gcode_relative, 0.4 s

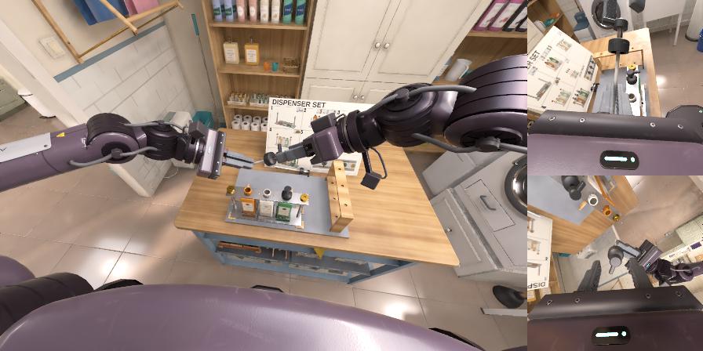R 413 -8 1236, 21 74 -64, -82 49 30, 47. L 434 91 1164, 22 -86 -46, -93 -5 -35, 5. Base. Camera 129 10 1513, 61 8 -79, 13 -99 0

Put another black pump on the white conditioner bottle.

T1 G91 G1 X7.0 Y27.3 Z-22.0 A0.1 B-0.7 C0.9 S46.9
T2 G91 G1 X0.0 Y0.0 Z0.0 A0.0 B0.0 C0.0 S0.0
